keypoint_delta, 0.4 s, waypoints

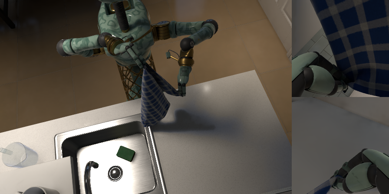R -91 693 436, 64 31 -70, 21 -95 -23, 0, tips 10 37 104, 18 39 104, 2 41 107. L 41 954 444, -5 91 -42, 9 42 90, 0, tips 10 -39 104, 17 -42 105, 3 -42 106. Camera 2182, -10 91 41, 99 11 0

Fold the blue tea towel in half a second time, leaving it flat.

R500501500503498502503498502t507530483i497482490m503487492 L540502513502512524497488475t503522500i501481500m501480499
